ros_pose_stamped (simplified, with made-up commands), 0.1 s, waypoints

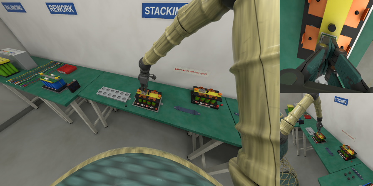R 705 74 121, 0 0 -100, -98 19 0, 0. Camera 131 13 644, 70 12 -70, 17 -99 0
pose: {position: {x: 0.7048, y: 0.0736, z: 0.1214}, orientation: {x: -0.638, y: 0.770, z: -0.002, w: 0.000}}
gripper: {position: 0.0000}

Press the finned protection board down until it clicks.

pose: {position: {x: 0.7051, y: 0.0735, z: 0.1093}, orientation: {x: -0.641, y: 0.767, z: -0.003, w: 0.000}}
